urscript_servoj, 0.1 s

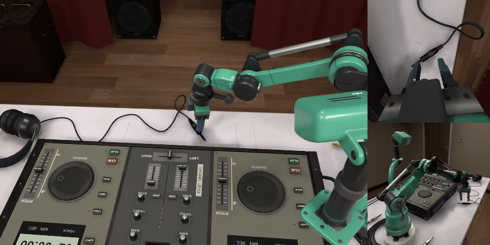R joints -27 56 118 -7 83 -27, 421 192 946, 16 -5 -99, 80 -58 16, 36. Camera -47 611 1614, 54 -42 -73, -65 -76 -4
servoj([-0.4732, 0.9687, 2.0622, -0.1217, 1.4517, -0.4691])
rq_move(134)

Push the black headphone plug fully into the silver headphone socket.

servoj([-0.4485, 1.0142, 2.0066, -0.0608, 1.4958, -1.0005])
